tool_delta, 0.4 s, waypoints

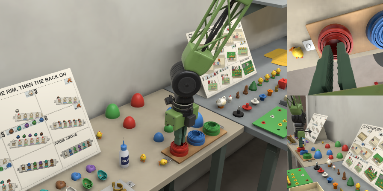R 128 660 909, -1 100 1, 73 0 68, 9. Base. Camera 699, 1 47 88, 100 -1 0

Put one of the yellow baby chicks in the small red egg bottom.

R499496484500500489501 B500500500
